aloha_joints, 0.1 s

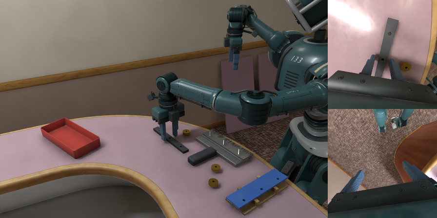R joints 128 52 -94 126 -56 97 -104, 305 -178 177, 0 0 -100, 0 100 0, 110. L joints 90 26 -86 63 -92 93 -17, 589 183 24, 0 0 -100, -81 -59 0, 40. Torso joints 473. Base. Camera 541 1084 590, 6 -89 -45, -100 -5 -5
[1.569, 0.457, -1.498, 1.106, -1.607, 1.631, -0.293, 0.36, 2.228, 0.908, -1.641, 2.204, -0.977, 1.691, -1.822, 1.00, 0.473, 0.000, 0.000, 0.000]

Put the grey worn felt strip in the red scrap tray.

[1.623, 0.473, -1.478, 1.138, -1.580, 1.692, -0.275, 0.36, 2.228, 0.907, -1.640, 2.204, -0.977, 1.691, -1.821, 1.00, 0.473, 0.000, 0.000, 0.000]
